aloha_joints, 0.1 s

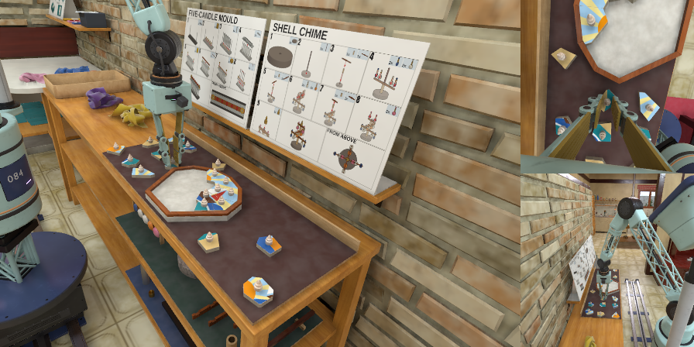R joints -5 34 124 0 21 51, 643 57 43, 0 0 -100, -71 -70 0, 23. Torso joints 22. Base. Camera 975 -872 522, -4 88 -48, 99 8 7
[-0.093, 0.596, 2.171, 0.000, 0.374, 0.888, 0.13, 0.022, 0.000, 0.000, 0.000]

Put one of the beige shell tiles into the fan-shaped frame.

[-0.093, 0.596, 2.171, 0.000, 0.374, 0.888, 0.01, 0.022, 0.000, 0.000, 0.000]
